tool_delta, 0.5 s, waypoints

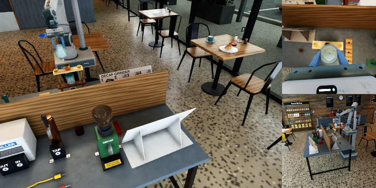R -585 490 1272, 23 88 -42, -87 -1 -50, 51. Base. Camera 949, 0 58 81, 100 1 0

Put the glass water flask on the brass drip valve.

R500491500500500500490 B500500500
